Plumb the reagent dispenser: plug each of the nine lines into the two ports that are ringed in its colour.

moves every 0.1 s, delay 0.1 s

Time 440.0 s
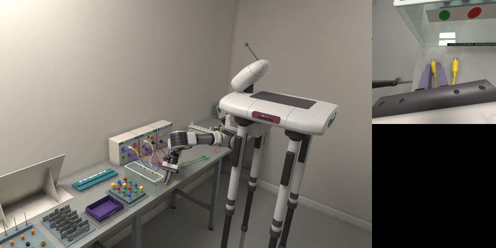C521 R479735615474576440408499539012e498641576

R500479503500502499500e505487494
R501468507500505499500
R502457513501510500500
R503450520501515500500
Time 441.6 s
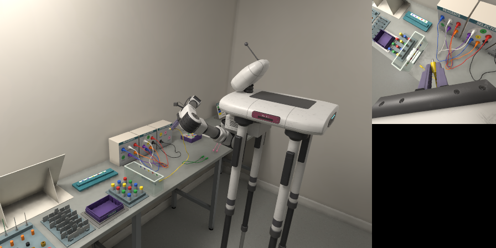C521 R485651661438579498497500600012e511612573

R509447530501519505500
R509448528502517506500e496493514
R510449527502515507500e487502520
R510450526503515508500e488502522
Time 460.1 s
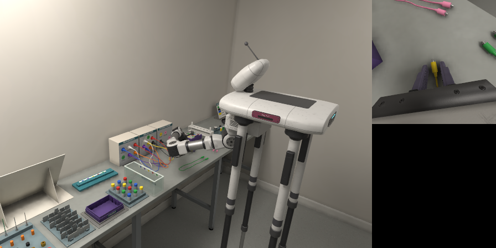C521 R526734742559576527541501409029e492684637

hold
hold
hold
hold
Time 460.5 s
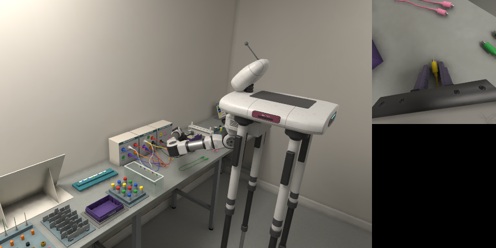C521 R526734742558576527541501409012e492684637

hold
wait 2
R501497499
R500490499499501501500
R499478500499504502500
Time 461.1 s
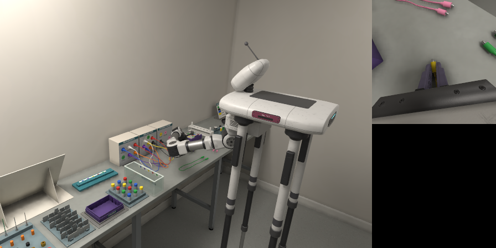C521 R526734742558577527541500409012e491683637

R497470500499509503500e497483512
R494469500498519507500
R491473500498529511500
R489476500499537514500
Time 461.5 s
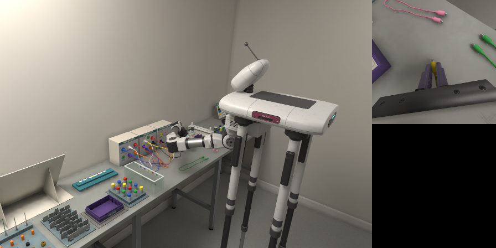C521 R524722741556581514523501403012e490673646

R488478499501541516500
R486479499504543516500
R486479499506543516500
R486479500507543513500
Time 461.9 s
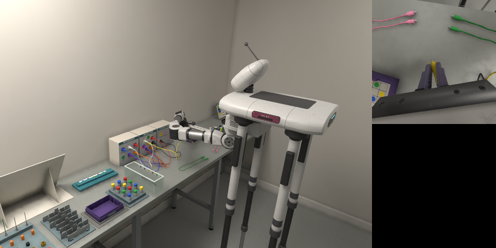C521 R519712741533593486458501409012e494659660

R487479500508544511500
R486480500507546507500
R484481500505548503500e503477503
R481485500502548501500e503479502
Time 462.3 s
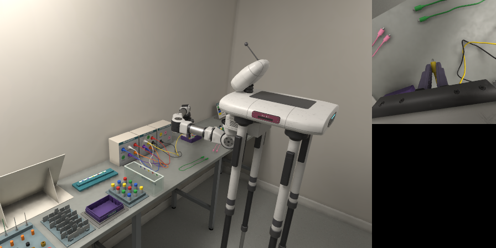C521 R514705740511598482416500446012e495649663

R478490499501549500500e502484502
R475496499500549499500
R473499499499549499500
R472500499500549500500
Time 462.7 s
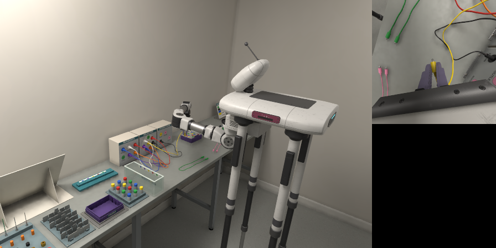C521 R505701740497598480401500513012e496645662

R473500500500550500500
R473500499498549501500
R473500499496548503500
R474500499495547507500
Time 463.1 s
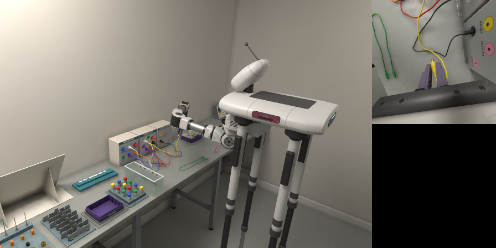C521 R493701739483597485432499574012e494642658

R475500499495545511500
R476499499497544514500
R476499500499544516500
R476500500501544516500
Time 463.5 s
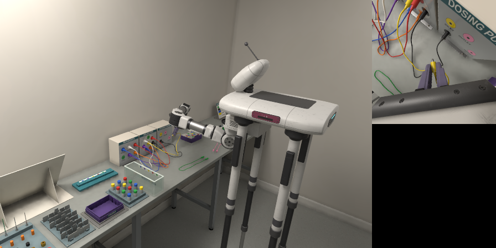C521 R483701738460592497490499600012e491637650

R477501500503542516500e487495458
R477502501505538514500
R478504504506533511500
R478506508505523507500
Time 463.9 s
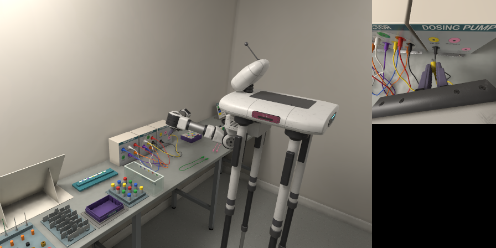C521 R473701738447580528546500589012e488636634

R480509511503513503500
R485508511501505501500
R490506508
hold
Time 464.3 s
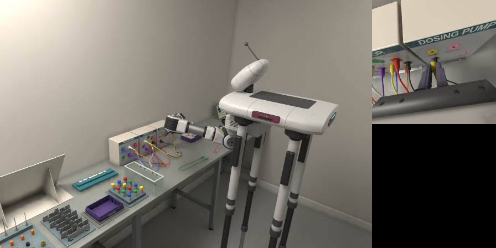C521 R465704741449576539561500579012e487639632

R499501501
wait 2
R500500501
R499500503
R497500504
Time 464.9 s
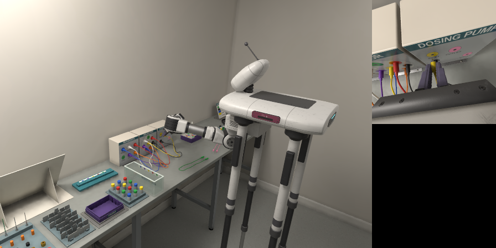C521 R465705742449576539561500579012e487639633

R496500504
R496500504
R496500504
R495500504
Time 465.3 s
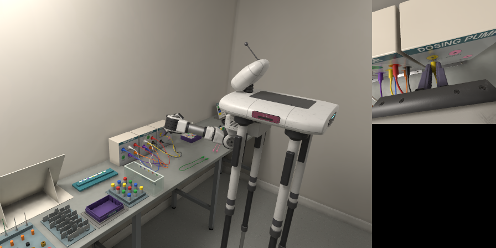C521 R463705744449576539561500580012e487640634

R495500503
R495500504
R494500504
R494500505
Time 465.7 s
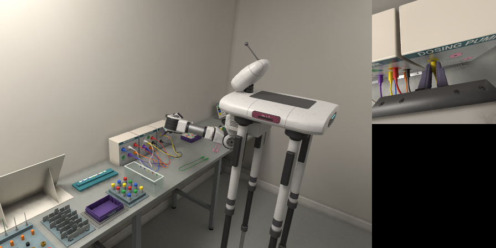C521 R462705745449577539561500579012e487640635

R493500506
R493500506
R491500507
hold
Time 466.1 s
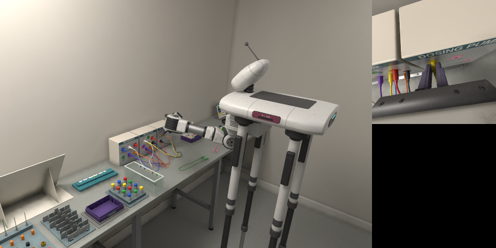C521 R461705745450577538561500580012e487640636

R499502501500500500500
R499501501501500501500
hold
hold
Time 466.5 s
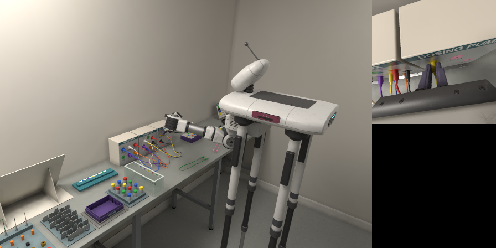C521 R461705745449577538561500580012e487640636

hold
hold
R499500501501501501500
R499500500501501501514
hold
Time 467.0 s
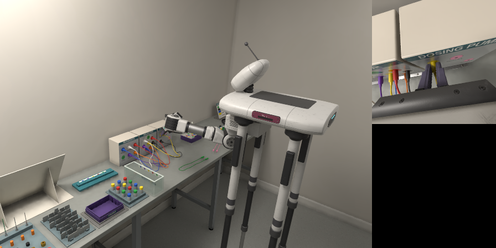C521 R461705745449577539561500579012e487640635

hold
hold
hold
hold
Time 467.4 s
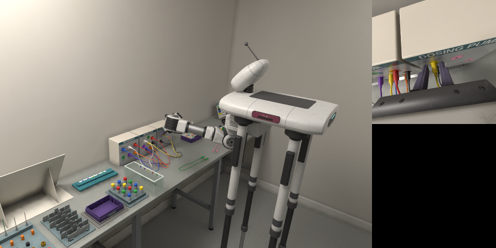C521 R461705745449576539561500579026e487640635

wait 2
R503496498500500500503
R508492495500499500500
R515486490499498499500
R522483487498495497500
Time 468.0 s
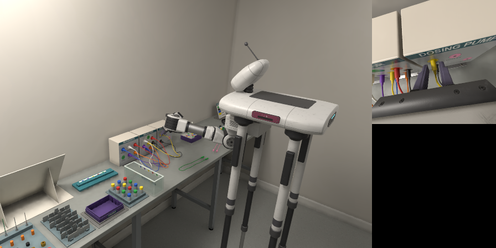C521 R464702743449577538560500580029e487638634

R533484488495489493500
R545489491492482487500
R556494496490475482500
R562498498490469478500
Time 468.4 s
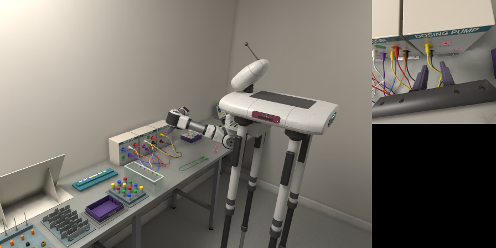C521 R482697740456588521540499592029e490633641

R566501499492467478500
R567501498495466482500
R567501498498466488500
R568500499500466494500
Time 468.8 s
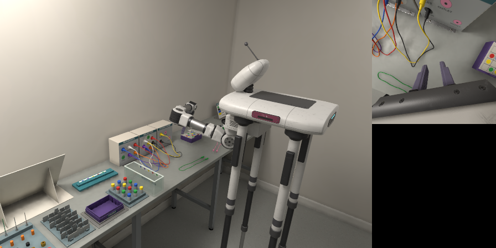C521 R509697741477597499493499600029e495634657

R568501499501466498500
R568501499501465500500
R566504498500465501500
R565509498499465502500
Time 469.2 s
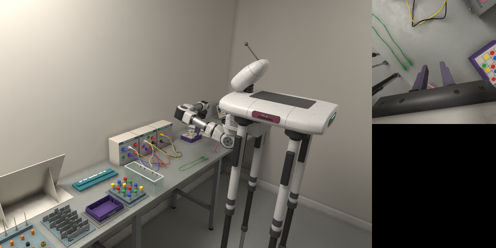C521 R537698742481598490447498585029e503634671

R561519499498465503500
R558528499497466504500
R554534498495467504500
R549533499495470504500
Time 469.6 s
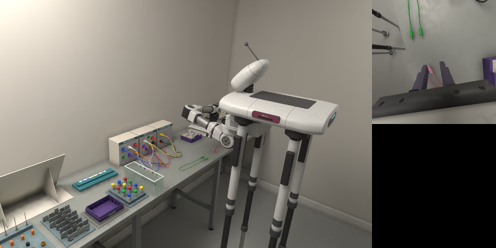C521 R562708743485596476414499550029e516639687

R537527499496477503500
R524518499497484501500
R511509499499492500500
R504503500500497500500
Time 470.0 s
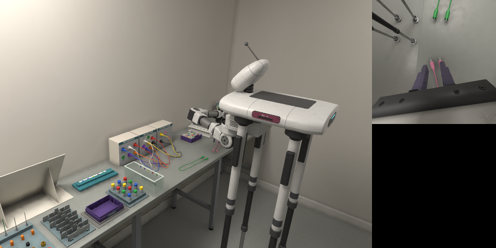C521 R573716743490594468404499527029e523645694

hold
hold
R501508500494500501492
R502518500487499503500
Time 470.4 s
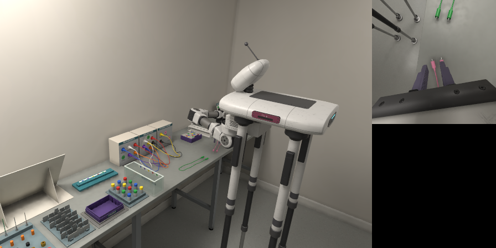C521 R573717743490593465404499527029e524646695

R504530499480498506500e539522522
R504536499477498507500e551521525
R503532499482498506500e546517519
R502523500491499503500e528512510
